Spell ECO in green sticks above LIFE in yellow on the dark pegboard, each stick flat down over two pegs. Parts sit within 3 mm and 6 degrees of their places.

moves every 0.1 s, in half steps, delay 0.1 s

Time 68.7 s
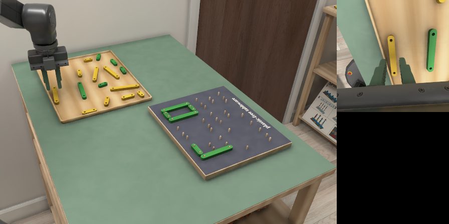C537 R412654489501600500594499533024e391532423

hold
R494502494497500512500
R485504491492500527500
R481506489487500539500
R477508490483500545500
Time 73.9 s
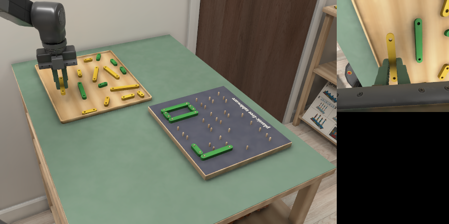C537 R422651485501600500596499527012e396531420

R619492450500534500500
R621498450500534498500
R621498450500532498500
R621498450500532500500
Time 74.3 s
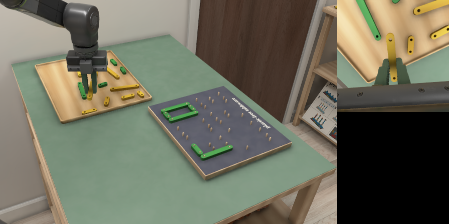C537 R448649475500600500600500503012e409529416

R621498450500534500500
R621498450500534498500
R619498452500534498500
R619500450500534498500
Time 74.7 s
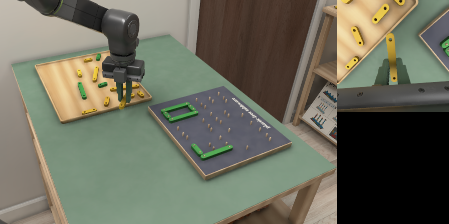C537 R475649464500600500597500478012e424532412

R621498450500532498500
R619498450500532500500
R619498452500534500500
R619498452500534498500
